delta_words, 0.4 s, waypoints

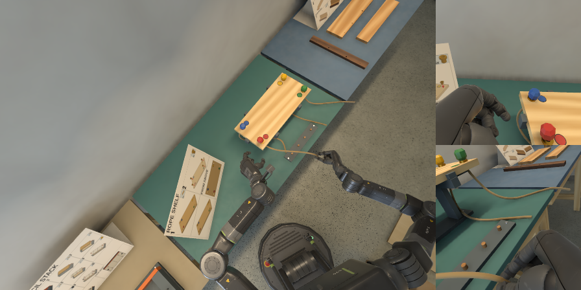R 369 1254 335, -70 63 33, 42 0 91, 0, tips 15 39 126, 16 55 127, 7 45 63, -10 43 57, -22 42 52. L 36 1030 281, 36 70 62, 86 0 -50, 34, tips 14 -13 125, 15 -80 126, 6 -43 74, -10 -41 65, -22 -39 59. Base. Camera 2162, -12 94 32, 99 13 0

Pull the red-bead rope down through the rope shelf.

R right 3 down 2 tipaway 0t501512496i502487496m500499501r500500500l501499500 L left 1 near 1 tipaway 0 open 1t500500500i500499500m500500500r500500501l500500500 B500500500
